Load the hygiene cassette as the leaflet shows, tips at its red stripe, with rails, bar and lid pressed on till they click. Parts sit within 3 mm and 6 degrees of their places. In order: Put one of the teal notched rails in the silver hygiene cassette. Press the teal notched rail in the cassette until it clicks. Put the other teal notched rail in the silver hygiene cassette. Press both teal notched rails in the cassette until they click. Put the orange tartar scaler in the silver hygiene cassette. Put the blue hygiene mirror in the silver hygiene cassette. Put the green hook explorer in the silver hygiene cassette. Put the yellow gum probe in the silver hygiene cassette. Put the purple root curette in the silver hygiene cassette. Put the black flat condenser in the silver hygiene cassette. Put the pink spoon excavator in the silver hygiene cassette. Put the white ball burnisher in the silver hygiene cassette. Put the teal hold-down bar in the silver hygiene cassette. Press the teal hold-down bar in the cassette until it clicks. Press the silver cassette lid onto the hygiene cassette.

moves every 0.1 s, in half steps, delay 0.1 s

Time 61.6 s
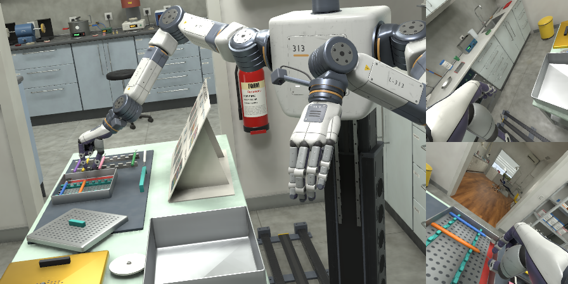C518 R386646677477597498403476497006t515529625i516556626m506544564r490542558l479542552e468548715 L533602483500600500551500586096t515512623i521394624m504394625r487393622l472396602e618595512

R564502586502498487500
R565502587502498487500
R564500586502498487500
R562500582500498488500
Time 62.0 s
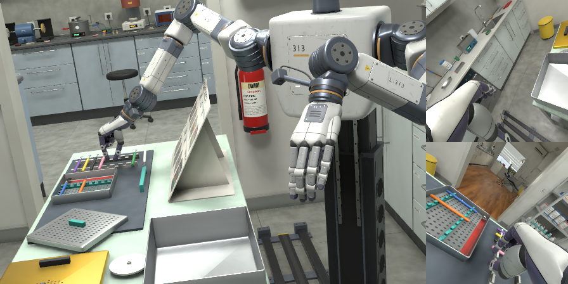C518 R398647693484599499401484496006t515529625i516556626m506544564r490542558l479542552e481542722 L533602483500600500551500586096t515512623i521394624m504394625r487393622l472396602e618595512

R555504574501498490500
R540510555501498493500
R527516536502500495500
R511512516
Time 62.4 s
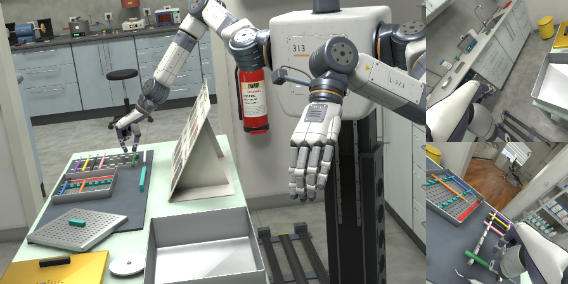C518 R411647710491600499401491495006t515529625i516556626m506544564r490542558l479542552e492540726 L533602483500600500551500586096t515512623i521394624m504394625r487393622l472396602e618595512

R503504505
hold
hold
R501514502t500504500i499505499m500499506r500499505l500498504
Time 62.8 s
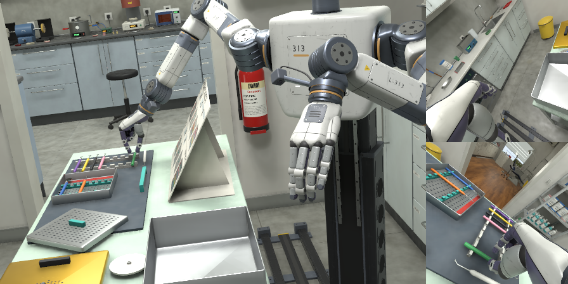C518 R414649713493600500400493495006t515529625i516556626m506544564r490542558l479542552e493541727 L533602483500600500551500586096t515512623i521394624m504394625r487393622l472396602e618595512

R501530502
R500536500499500498500
R500530500m500500502r500500502l500500502
R500518500m500500502r500500502l500500502
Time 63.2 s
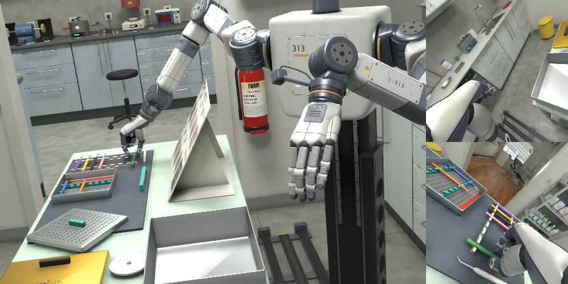C518 R414654713493600499400493495004t515532625i516560625m506543570r490541562l479540556e493545728 L533602483500600500551500586096t515512623i521394624m504394625r487393622l472396602e618595512

R500506500m500500502
Rm500500502r500500502l500500502
Rm500500502
Rt500506500i500496501r500499502l500499502
hold
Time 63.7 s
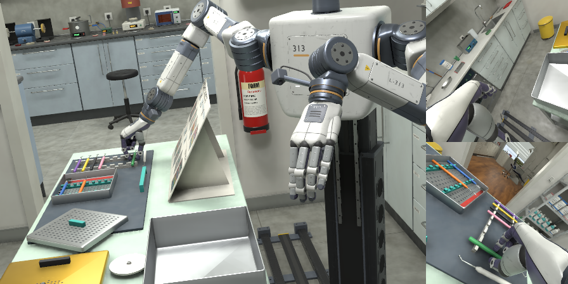C518 R414656713494600499400494495004t515533625i515561625m506543573r490541565l479540559e492547728 L533602483500600500551500586096t515512623i521394624m504394625r487393622l472396602e618595512

Rt500506500i501494500
Rt500501500i501492499
Rt500505498i501493498r500500499l500500499
Rt501509497i502490497m500500497r500500497l501500497
